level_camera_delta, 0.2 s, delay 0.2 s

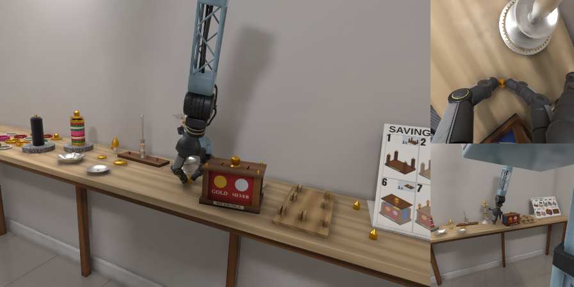R -71 336 895, -10 95 31, 83 -9 54, 15, tips 0 -21 176, 30 125 157, 0 18 178, -30 124 157. Base. Camera 363, 1 23 97, 100 -6 0

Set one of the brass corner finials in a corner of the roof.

R504446498500507500485t500505499i500487510m500494499r500487510
